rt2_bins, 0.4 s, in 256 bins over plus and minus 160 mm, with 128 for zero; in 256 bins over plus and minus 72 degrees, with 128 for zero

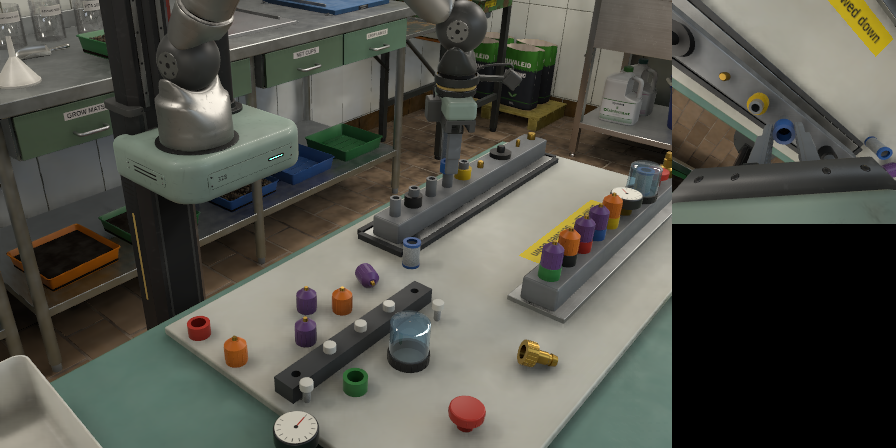R 525 161 99, 0 0 -100, 71 -71 0, 28. Camera 1079 -722 542, -59 65 -48, 74 68 0

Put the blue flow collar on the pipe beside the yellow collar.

0 128 128 120 128 128 128 214
